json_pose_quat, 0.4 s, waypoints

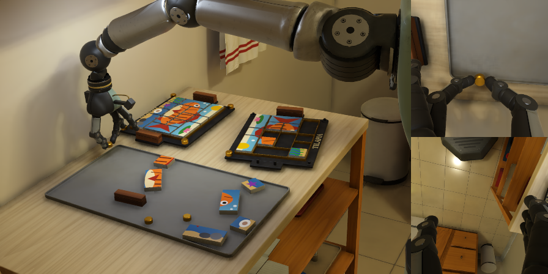R 404 72 1057, 0 0 -100, 0 100 0, 126, tips 0 -75 145, 23 74 147, 0 74 147, -23 74 147. L 286 855 904, 1 -1 -100, -96 29 -1, 14, tips 0 17 145, 23 -89 140, 0 -15 146, -23 -87 140. Base. Camera -1057 202 1632, 86 25 -45, 25 -97 -6
{"right": {"position": [0.404, 0.072, 1.057], "rotation": [0.001, 0.000, -1.000, 0.002], "gripper": 0.126, "thumb": [0.000, -0.075, 0.145], "index": [0.023, 0.074, 0.147], "middle": [0.000, 0.074, 0.147], "ring": [-0.023, 0.074, 0.147]}, "left": {"position": [0.286, 0.855, 0.904], "rotation": [0.001, 0.595, -0.804, 0.007], "gripper": 0.014, "thumb": [0.000, 0.017, 0.145], "index": [0.023, -0.089, 0.140], "middle": [0.000, -0.015, 0.146], "ring": [-0.023, -0.087, 0.140]}, "base": [0.000, 0.000, 0.000]}

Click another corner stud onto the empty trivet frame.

{"right": {"position": [0.405, 0.072, 1.057], "rotation": [0.000, 0.000, -1.000, 0.001]}, "left": {"position": [0.382, 0.744, 0.912], "rotation": [0.004, 0.573, -0.820, 0.005], "gripper": 0.000, "thumb": [0.000, 0.014, 0.144], "index": [0.023, -0.088, 0.140], "middle": [0.000, -0.010, 0.144]}}
